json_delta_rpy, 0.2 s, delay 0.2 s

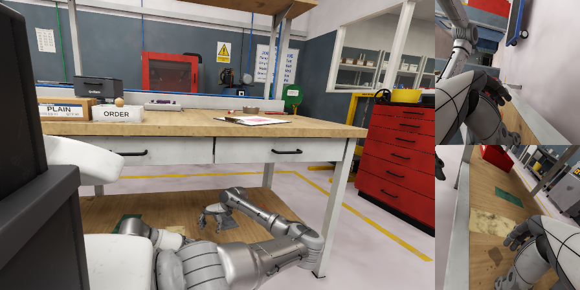R 605 -376 327, 2 4 -100, 58 81 4, 59, tips 12 13 134, 25 89 136, 7 88 136, -11 89 132. L 451 -235 353, 53 -41 -75, 45 88 -16, 59, tips 12 -13 134, 25 -89 135, 6 -88 135, -11 -89 131. Camera -224 -185 967, 94 -23 -25, -22 -97 6

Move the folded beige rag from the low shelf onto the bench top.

{"right": {"position": {"x": 24.4, "y": 27.8, "z": -6.8}, "rotation": {"roll": -0.5, "pitch": 0.2, "yaw": 5.4}}, "left": {"position": {"x": 27.3, "y": 7.0, "z": -11.3}, "rotation": {"roll": 3.6, "pitch": 6.1, "yaw": 3.2}}}
